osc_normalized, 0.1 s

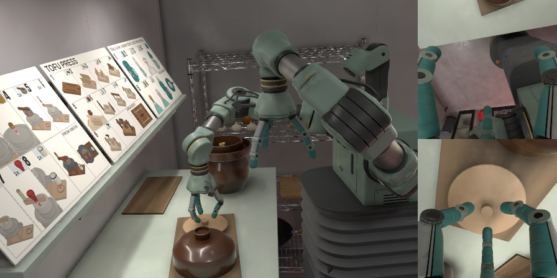R 537 -103 877, 0 0 -100, 99 -17 0, 47, tips 0 -31 146, 27 16 147, -28 16 146. L 343 201 1182, 0 0 -100, 19 -98 0, 142, tips 0 82 147, 71 -41 147, -71 -41 147. Base. Camera 504 1137 1524, 0 -95 -30, -100 3 -8

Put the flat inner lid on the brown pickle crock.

[-0.001, -0.001, -0.026, 0.000, 0.000, 0.000, 0.44, 0.000, 0.011, 0.000, -0.009, -0.003, 0.000, 0.000, 0.000, 0.000, 0.000, 0.000, 0.000, 0.000, 0.000, 0.000, -1.00, 0.000, 0.000, 0.000, 0.000, 0.000, 0.000, 0.000, 0.000, 0.000, 0.000, 0.000, 0.000]
